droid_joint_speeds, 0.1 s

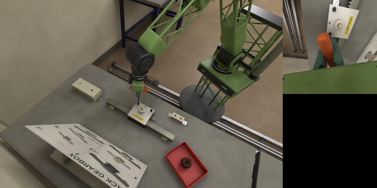R joints 1 31 97 1 51 40, 846 -6 138, 0 1 -100, 65 76 0, 17. Torso joints 537. Base. Camera 1104 368 763, -35 -48 -81, -84 55 4

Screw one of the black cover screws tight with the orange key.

[0.00, 0.00, 0.01, -0.01, 0.00, -1.59, 1.00, 0.000, 0.000, 0.000, 0.00]
